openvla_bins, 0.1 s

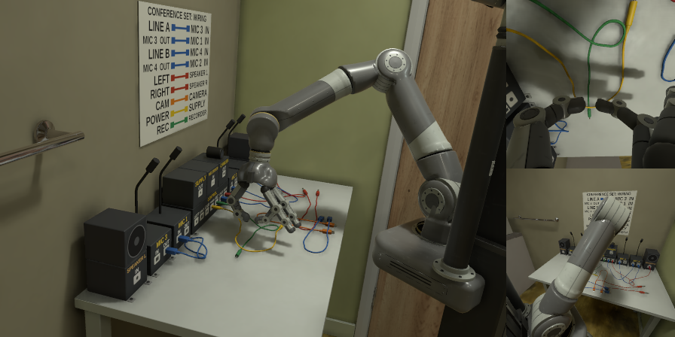R -3 152 1209, -12 98 14, 93 16 -33, 15, tips 0 -20 158, 30 125 157, 0 18 160, -30 123 158. Camera 574, 7 -95 -30

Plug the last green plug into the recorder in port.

127 135 130 127 133 130 25 128 128 128 128 128 128 128 128 128 128 128 128
